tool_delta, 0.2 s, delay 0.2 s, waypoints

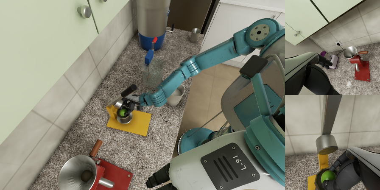R -111 673 321, -51 78 -37, -59 0 81, 16, tips 15 24 124, 15 65 125, 6 44 63. L 66 274 14, 0 100 0, 92 0 40, 96, tips 15 12 123, 21 -106 124, 4 -106 125. Camera 796, -1 85 53, 100 1 0

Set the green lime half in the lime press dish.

R500500500500500500512t500490500i500513500m500499504 L500500500
